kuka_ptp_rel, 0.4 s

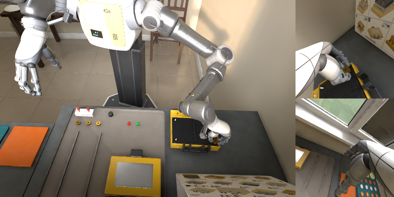R joints 106 40 -66 98 -104 94 -100, 563 38 441, 0 0 -100, 100 0 0, 104, tips 9 -10 133, 25 112 135, 7 113 135, -11 113 131. L joints -7 66 -10 112 30 -105 122, 402 655 69, 0 1 -100, 22 -98 -1, 18, tips 16 -32 134, 26 -65 136, 6 -67 135, -11 -45 64. Torso joints 722. Base. Camera 857 467 836, -61 -20 -77, -30 95 0

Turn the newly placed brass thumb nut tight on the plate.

R: PTP_REL {A1 -0.10, A2 -0.07, A3 -0.07, A4 -0.26, A5 -0.06, A6 -0.12, A7 -0.20}
L: PTP_REL {A1 -20.92, A2 10.49, A3 6.37, A4 2.66, A5 -4.43, A6 43.29, A7 -30.71}
L: GRIP(3.0)
